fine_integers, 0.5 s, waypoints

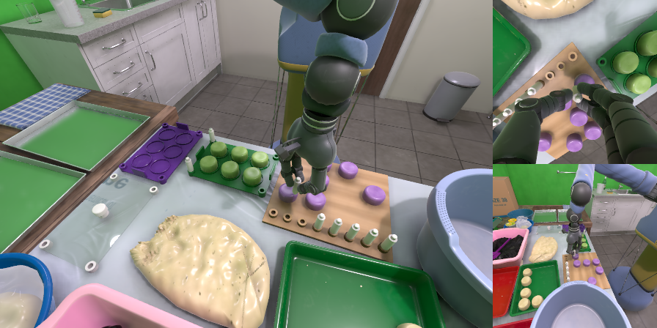R 757 -25 96, -4 -5 -100, -74 -67 6, 5, tips 0 -14 177, 15 13 178, -15 13 178. Camera 1119 -44 520, -66 -20 -72, -27 96 -2
75669,-2459,9609,28186,-12514,-272,493,0,-1449,17663,1517,1291,17810,-1517,1298,17817

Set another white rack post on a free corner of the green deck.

64305,-8100,9913,28137,-12496,-391,0,0,-1088,17574,1517,976,17767,-1517,996,17714
